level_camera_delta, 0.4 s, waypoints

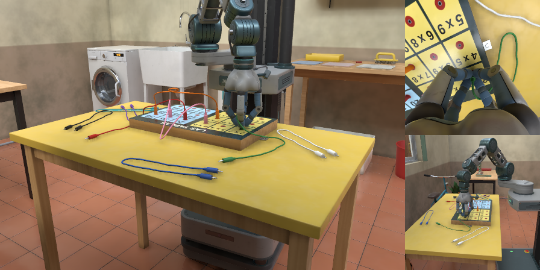R 119 287 1030, 0 100 0, -20 0 -98, 8, tips 0 -13 157, 14 0 157, 0 15 158, -14 0 157. Base. Camera 349, 0 31 95, 100 1 0

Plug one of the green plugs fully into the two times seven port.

R499515500500500500492t500505498i492500496m500490495r509500496 B500500500
